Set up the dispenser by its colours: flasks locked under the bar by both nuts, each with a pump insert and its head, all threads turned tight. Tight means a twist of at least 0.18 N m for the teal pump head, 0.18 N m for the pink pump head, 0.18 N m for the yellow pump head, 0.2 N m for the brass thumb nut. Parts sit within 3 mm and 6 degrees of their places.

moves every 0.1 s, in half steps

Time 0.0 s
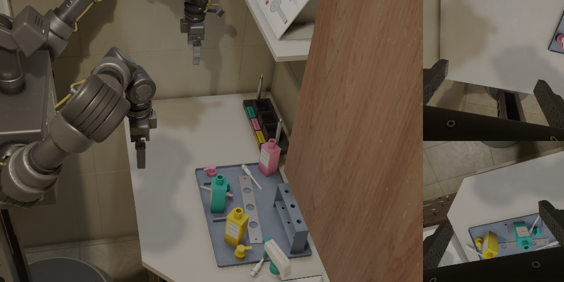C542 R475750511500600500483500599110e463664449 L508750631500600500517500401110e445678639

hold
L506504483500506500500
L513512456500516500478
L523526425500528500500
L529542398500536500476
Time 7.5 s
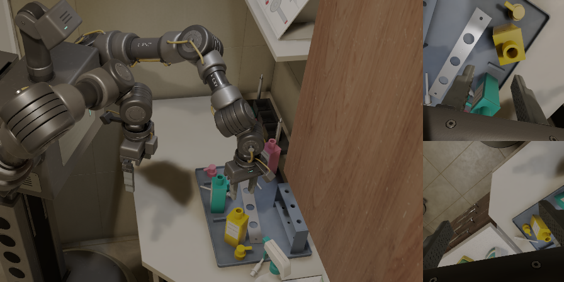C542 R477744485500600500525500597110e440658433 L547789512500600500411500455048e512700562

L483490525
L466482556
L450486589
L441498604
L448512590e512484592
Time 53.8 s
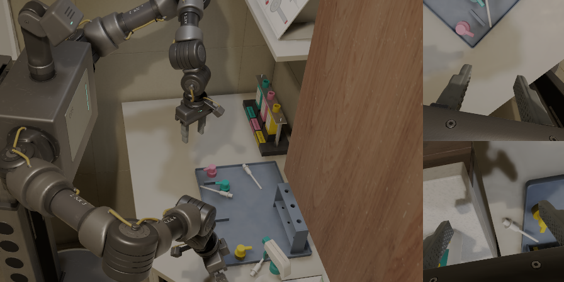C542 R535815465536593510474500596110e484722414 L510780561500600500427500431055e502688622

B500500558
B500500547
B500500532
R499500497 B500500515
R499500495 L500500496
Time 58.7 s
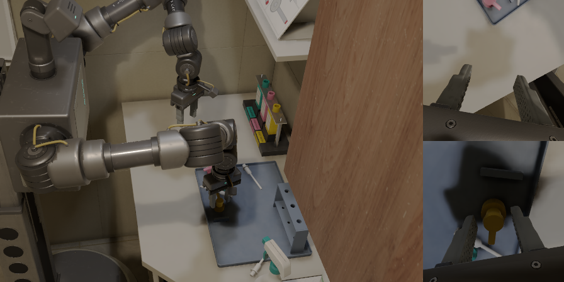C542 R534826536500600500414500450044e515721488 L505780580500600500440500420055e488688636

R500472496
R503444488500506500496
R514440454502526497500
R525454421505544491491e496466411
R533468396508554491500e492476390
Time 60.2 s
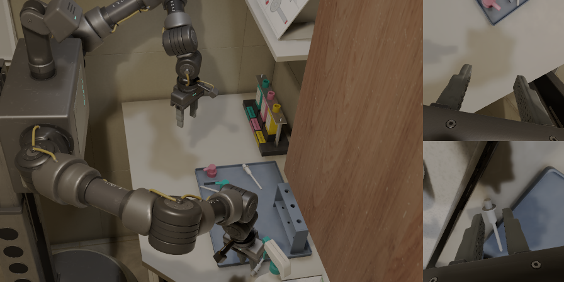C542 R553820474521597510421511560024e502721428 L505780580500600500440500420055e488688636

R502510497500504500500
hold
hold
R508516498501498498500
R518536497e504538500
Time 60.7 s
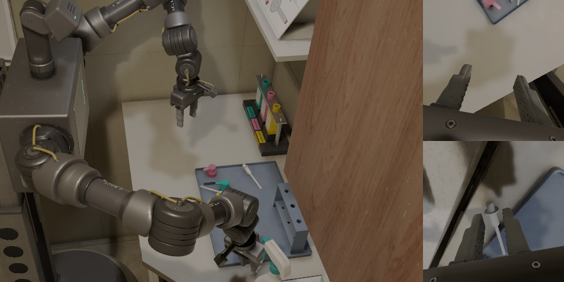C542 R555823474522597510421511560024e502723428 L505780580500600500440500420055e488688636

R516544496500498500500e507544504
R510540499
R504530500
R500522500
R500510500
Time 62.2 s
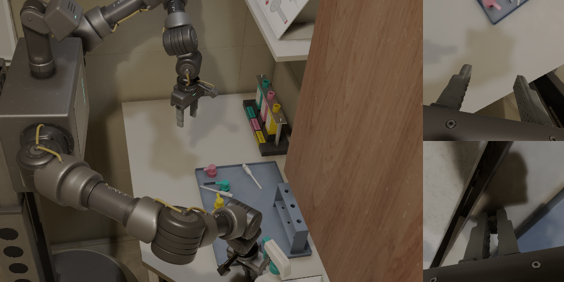C542 R557831473522597510421511560011e504732429 L505780580500600500440500420055e489688636

hold
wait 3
R499478506497506501500
R497458512491516504500
R493458526481532507500
R490472536473548509500
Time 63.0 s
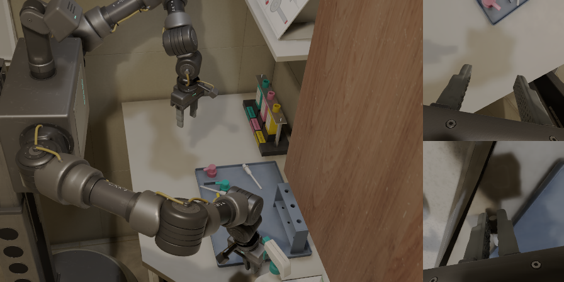C542 R556825476520598502428513568011e506728435 L505780580500600500440500420055e489688636

R490482543467554508500e547484622
R490488543465554504500e544494639
R488496542463554499500e534502647
R488506539465552495500e522504652
R489522529473538495500e510512626
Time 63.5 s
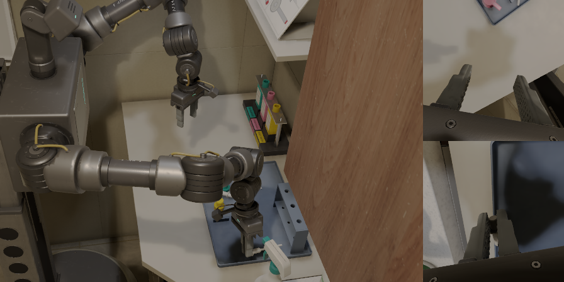C542 R553823486510593465467536587011e516727470 L505780580500600500440500420055e489688636

R495530520483522497500e503524584
R498526508492510498500
hold
hold
hold
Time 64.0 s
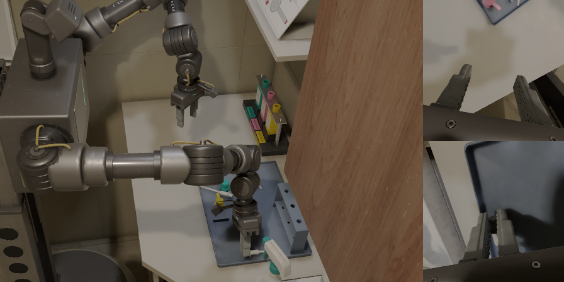C542 R553828489507590456478544587011e516730482 L505780580500600500440500420055e488688636

R516500505505500503500
R533502508510500504500
R541504509508500502500
R541504509507500500500
R540502511507500500500
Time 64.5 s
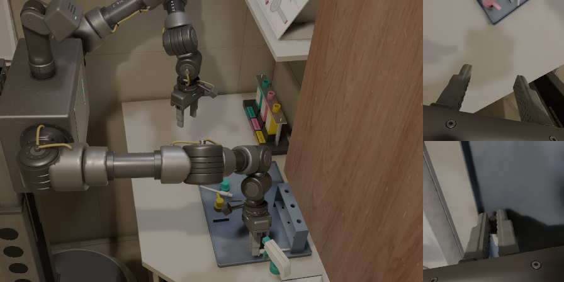C542 R560829491505592462477538589011e516733485 L505780580500600500440500420055e488689636

R541500509504500500500
R541500509502500501500
R537500509
R525500506498490499500
R511500505495480497500
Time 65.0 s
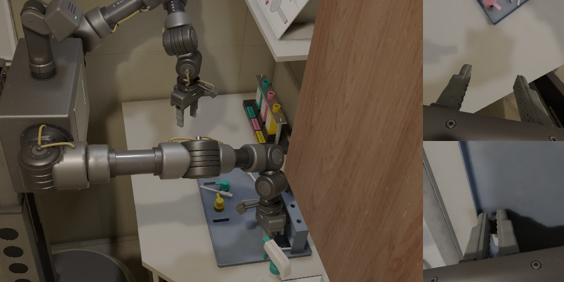C542 R570829493505593463475537589011e515740496 L505780581500600500440500420055e488688636

R504498500493474496500
R503498502493474496500
R505500503492474498500
R506500501492476498500
R508500502493474496500
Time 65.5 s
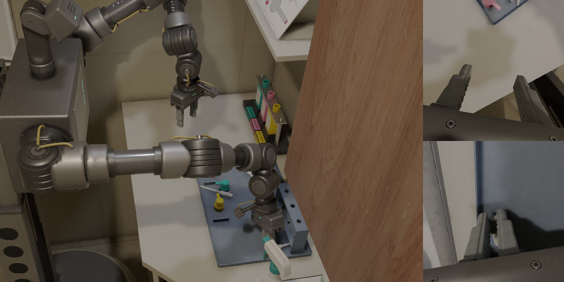C542 R571829493517590460456544579011e515736493 L505780580500600500440500420055e488689636

R508498502493474496500e503494483
R508498502493474496500e504504479
R509500501493474496500e503506476
R511502502493474496500e502504478
R511500505496474495500e505502477
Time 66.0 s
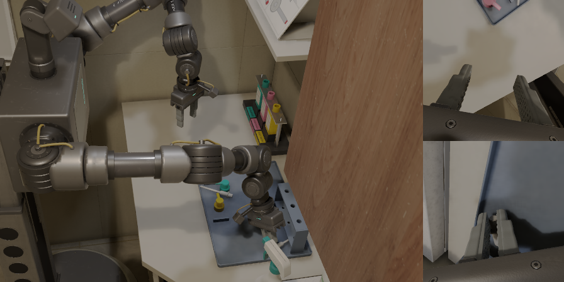C542 R574829494529587460442550565011e516736487 L505780580500600500440500420055e489688636

R512500507496474495500e503504476
R513498510498474496500
R511500513498474496500
R511498516499476497500e500498484
R508502521498476499500e500506484
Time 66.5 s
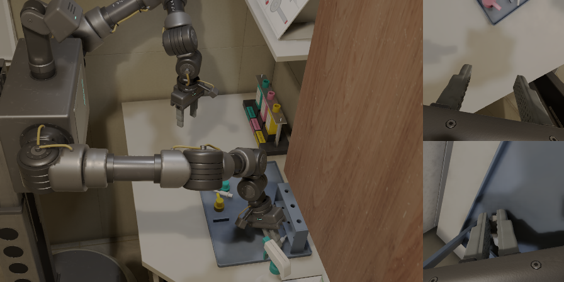C542 R577828497541584465430554547011e516735482 L505780580500600500440500420055e488688636

R504500524498476499500e500504488
R490500524500478500500
R478498524503482499500
R467498524502484501500
R460498523501488503500
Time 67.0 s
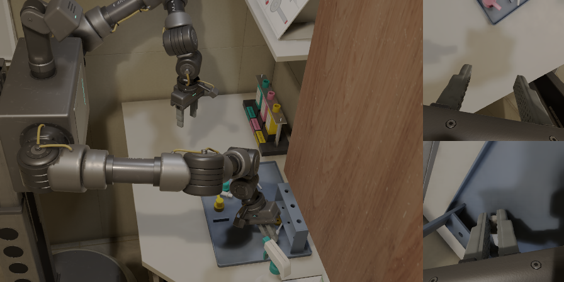C542 R574828504548584475422554532011e517734478 L505780580500600500440500420055e489688636

R458500523500492504500
R455502524503496507500
R453500523505498508500
R454500519504500509500e501490503
R455500520504500512500
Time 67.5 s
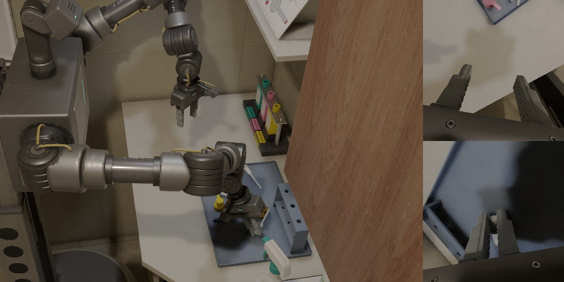C542 R563828509545587478419550530011e517732477 L505780580500600500440500420055e489688636

R459498517504500512500
R479496508505500510500
R500490500505502510500
R508474495507502516500
R502458497510502522500
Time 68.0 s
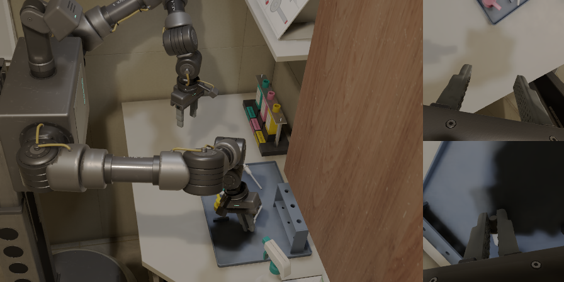C542 R557826511534593483413538533011e517730475 L505780580500600500440500420055e489688636

R498450499512502526500e497460482
R500452500510502525500e495456492
R500470500507502516500e498478496
Re499496497
R500500500
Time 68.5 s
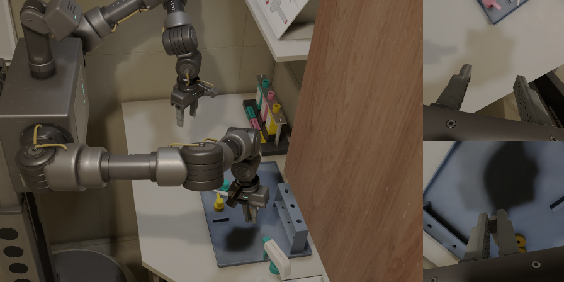C542 R557817511518598489409520537011e516723472 L505780580500600500440500420055e488688636

hold
R497496501500498500500
R483476508499488502500
R466458517497474505500
R438460532494452510500
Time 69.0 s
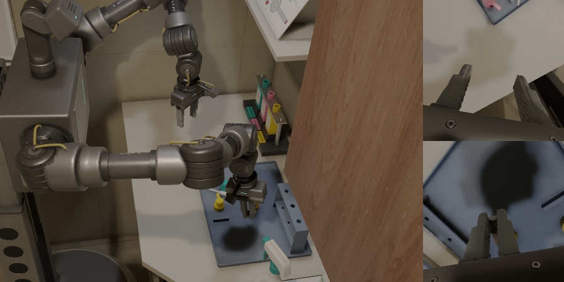C542 R555814512517598490407520531011e515719472 L505780580500600500440500420055e488688636

R412476545493432515500
R400494552495422516500e496476514
R398508552497422517500e497482524
R399520551498422515500
R402530550499422513500
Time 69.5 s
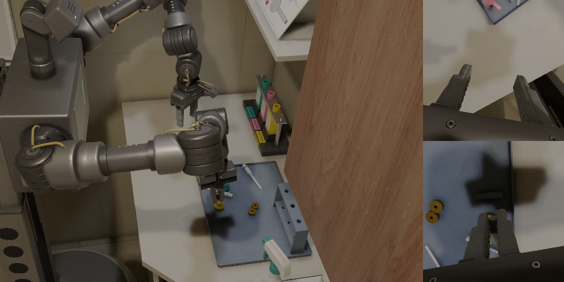C542 R529812526510599495408507461011e515713477 L505780580500600500440500420055e488688636

R406542546499426513500
R415554544500434512500
R442560530500454507500
R468558518502476504500
R487546506502490501500
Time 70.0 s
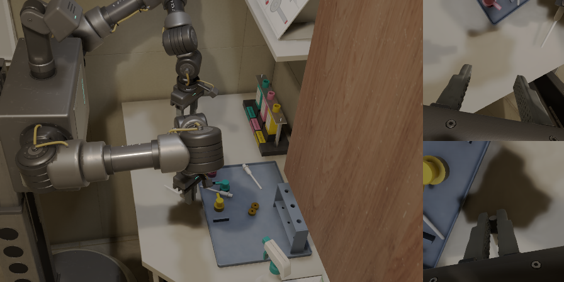C542 R510825535503600497438500421011e516723486 L505780581500600500440500420055e488688636

R497530501
R500520500500500500500
R500514500500500500517
hold
hold
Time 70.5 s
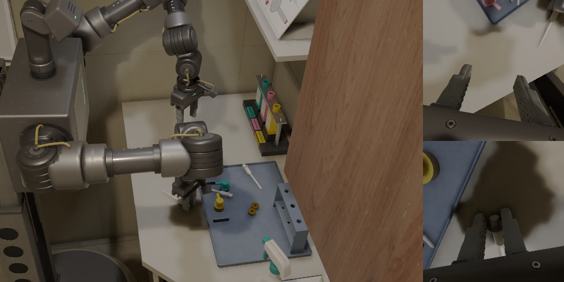C542 R510831535503600498439500421020e516728487 L505780580500600500440500420055e488688636

hold
hold
hold
hold
hold
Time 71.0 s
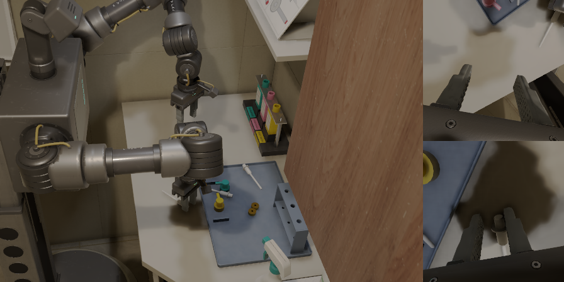C542 R510831535503600498439500421028e516728487 L505780580500600500440500420055e488688636

hold
hold
hold
hold
hold
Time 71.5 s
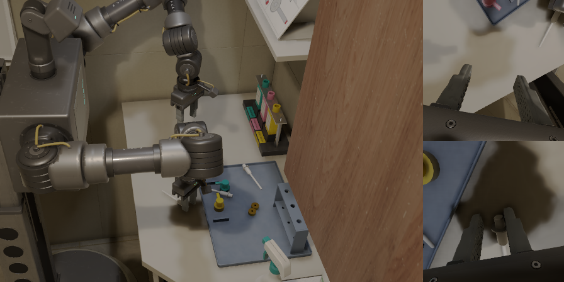C542 R510831535503600498439500421028e516728487 L505780580500600500440500420055e488688636

hold
hold
R499496497
R498486496e499482497
R497460493
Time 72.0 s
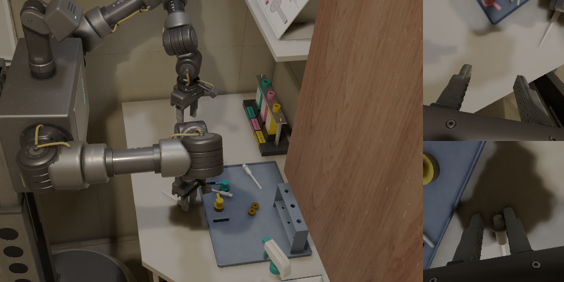C542 R510829535503600498439500421028e516726486 L505780580500600500440500420055e488688636

R497434486
R494410468
R491394450501500503500
R489388437e478408421
R488388432501502503500e468408415
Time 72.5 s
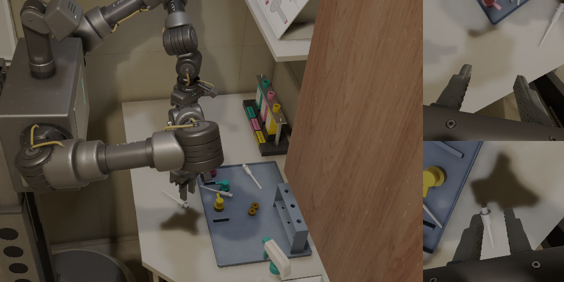C542 R508806525503600498439500421028e513707473 L505780580500600500440500420055e488688636

R484392430501500503500e459414409
R484394430501500503500e453424408
R485398425501500503500e445430406
R485404425501500503500e438438406
R487432433501500503500e447460421
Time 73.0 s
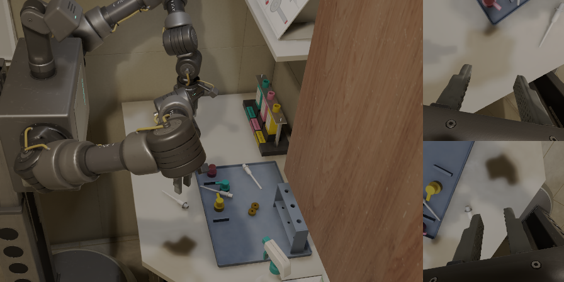C542 R504780508502600499439500421028e499687448 L505780580500600500440500420055e488688636

R489462449501500503500
R495484474
R500496493
hold
hold
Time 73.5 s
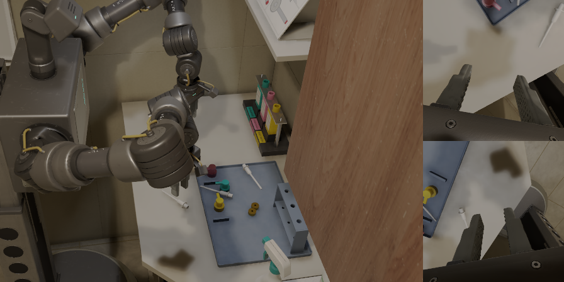C542 R503773499500600500439500421028e495685441 L505780580500600500440500420055e488688636

B500500499
B500500492
B500500478
R499500497 L501500498 B500500462
L500500496 B500500449
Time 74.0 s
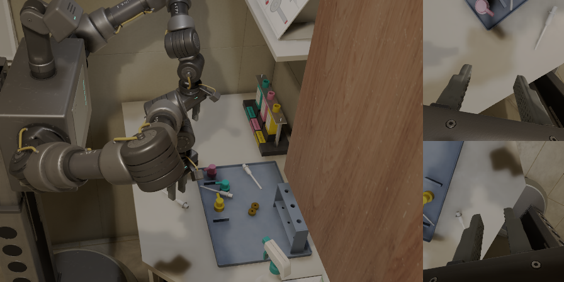C542 R500773493500600499434500425028e488685435 L507780574500600500436500423055e494688630

B500500439
R498500496 L499498495 B500500432
B500500428
B500500430
B500500435
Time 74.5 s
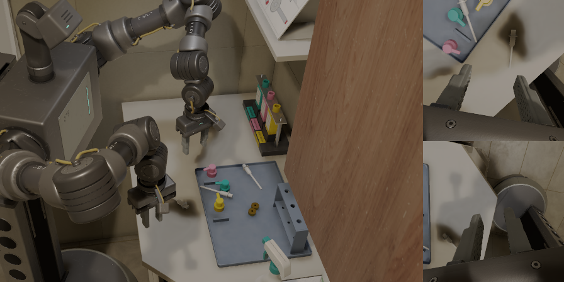C542 R485773469500600500418500443028e459685416 L512780545500600500419500442055e513688603

B500500442
B500500454
L501500503 B500500468
R502498504 B500500484
L501500505
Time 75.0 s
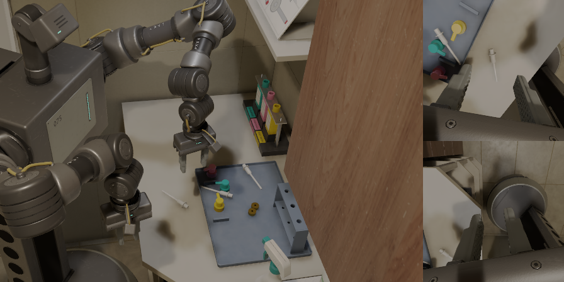C542 R473773456500600500410500456028e439685408 L511780528500600500411500455055e521688585

hold
hold
hold
L498500499
hold
